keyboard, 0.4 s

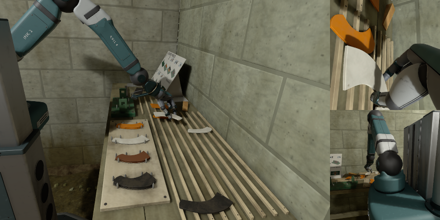R 52 367 839, 45 84 -29, 56 -1 83, 13, tips 15 28 124, 15 69 125, 7 44 67. Base. Camera 425, 2 38 92, 100 -5 0

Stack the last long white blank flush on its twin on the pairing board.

> a62 r36 w50 i10 e15 j19 x13 middle 0 0 -2
